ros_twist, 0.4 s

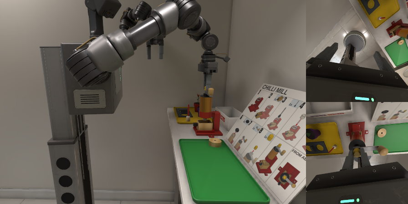R 562 1 237, 0 1 -100, 5 -100 -1, 21. L 325 240 386, 0 0 -100, 52 -85 0, 110. Camera 240 -866 364, 6 97 -22, 100 -7 -1

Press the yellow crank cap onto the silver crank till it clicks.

right_twist: {linear: {x: -0.001, y: 0.002, z: -0.002}, angular: {x: -0.02, y: -0.01, z: 0.00}}
right_gripper: {position: 0.040}
left_twist: {linear: {x: 0.000, y: 0.000, z: 0.000}, angular: {x: 0.00, y: 0.00, z: 0.00}}
left_gripper: {position: 0.110}
